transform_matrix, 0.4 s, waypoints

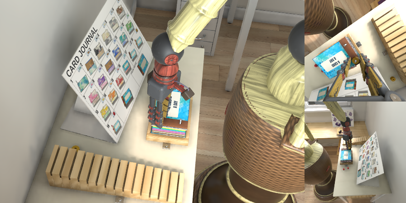R 361 240 900, 1 -1 -100, 21 98 0, 32. Camera 99 953 1876, 24 -59 -77, -90 -43 5
matrix: -0.978 0.210 0.009 0.361 0.210 0.978 -0.005 0.240 -0.010 -0.003 -1.000 0.900; gripper: 0.032

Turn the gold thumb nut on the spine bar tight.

matrix: -0.723 -0.691 0.007 0.362 -0.691 0.723 -0.006 0.241 -0.001 -0.009 -1.000 0.900
